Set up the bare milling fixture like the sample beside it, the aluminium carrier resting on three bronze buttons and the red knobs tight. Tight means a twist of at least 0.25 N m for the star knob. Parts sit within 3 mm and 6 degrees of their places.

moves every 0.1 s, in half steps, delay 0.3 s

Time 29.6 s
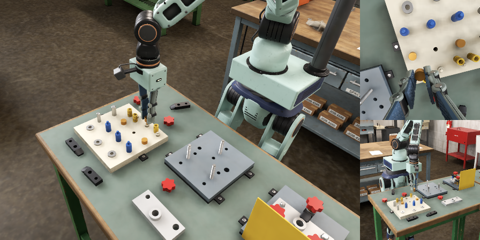C540 R491642421499600501434499575018e561517428

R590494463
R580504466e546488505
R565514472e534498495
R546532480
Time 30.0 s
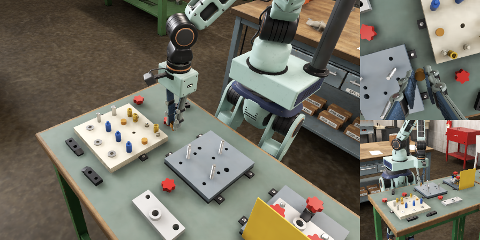C540 R514639411499600501434499575018e578510432

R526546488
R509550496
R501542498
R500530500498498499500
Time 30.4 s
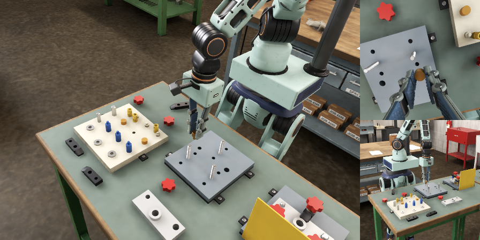C540 R526642406499600501434499575018e583510431

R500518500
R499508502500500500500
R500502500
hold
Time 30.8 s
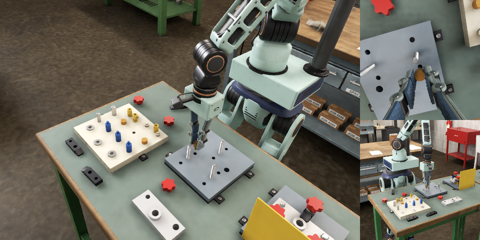C540 R527652405500600501434500575018e579514425

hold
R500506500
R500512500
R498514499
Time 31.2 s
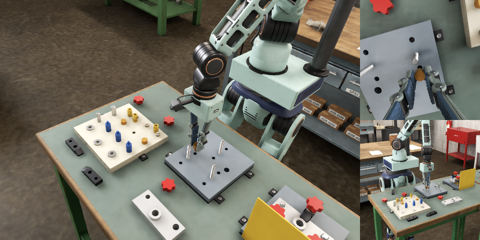C540 R527653405500600501434499575018e579514425

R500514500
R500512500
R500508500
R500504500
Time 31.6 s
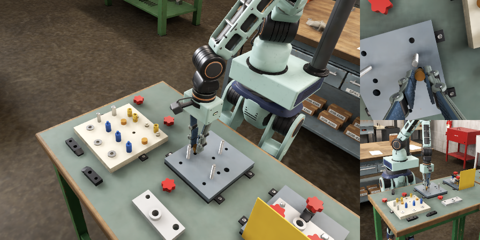C540 R527655405500600501434499575018e578515424

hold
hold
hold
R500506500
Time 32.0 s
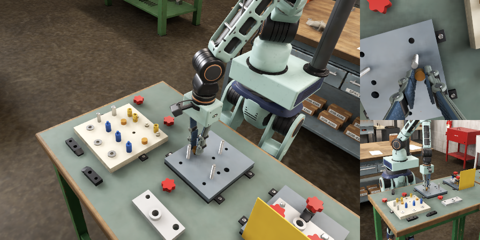C540 R527657405500600501434499575018e577516423

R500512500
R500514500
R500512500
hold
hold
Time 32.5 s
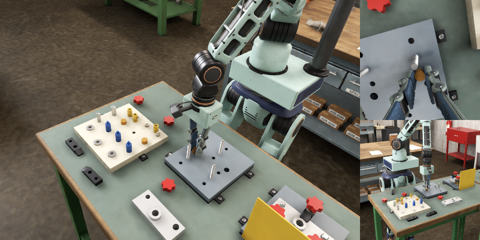C540 R527659405500600501434499575018e576517422

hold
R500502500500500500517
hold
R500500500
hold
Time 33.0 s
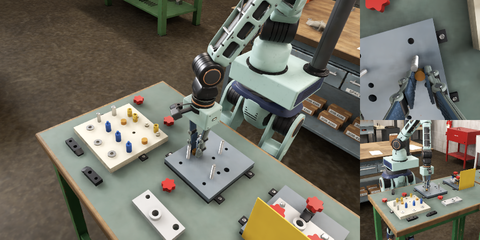C540 R527660405500600501434499575019e575518421

hold
hold
R500490500
R500476500
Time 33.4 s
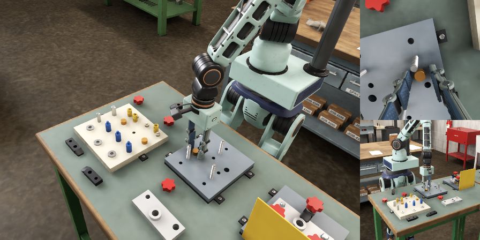C540 R527660405500600501434499575036e575518422

R500456500
R500438500500500500504e534472530
R499430502e536470536
R495434502
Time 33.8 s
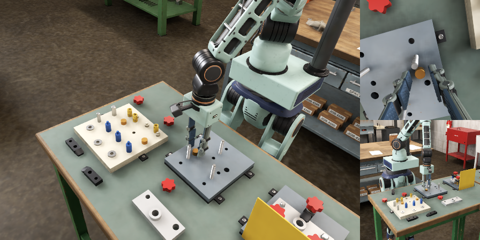C540 R527655405500600501434500575036e577515424

R474452507
R451472513
R426496519
R411516522
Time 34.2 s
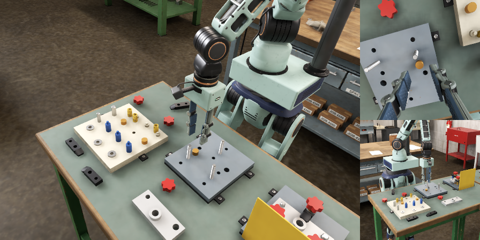C540 R526642406500600500434500575040e583510431

R403528523
R402530525
R411530522
R423530520e442540482
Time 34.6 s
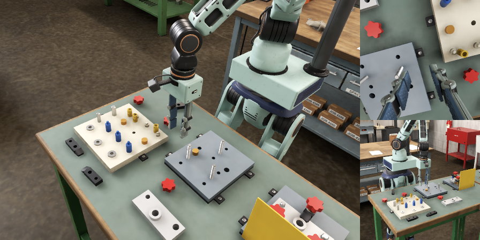C540 R509642410501600501434500575040e574513429

R441528515e456534485
R459526511
R476522508
R489518504
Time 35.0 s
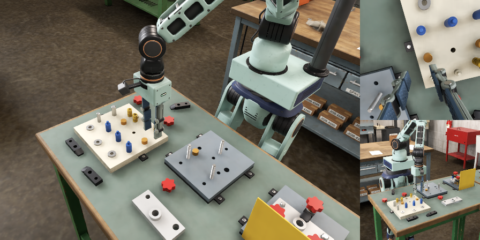C540 R490650415501600501434500575040e557523423

R496508498
hold
R500500500
hold
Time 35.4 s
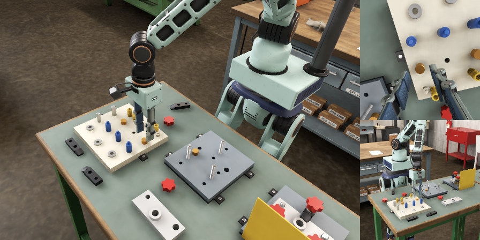C540 R486653416501600501434500575040e553526423

hold
hold
R500506500
R500516500
R500526500
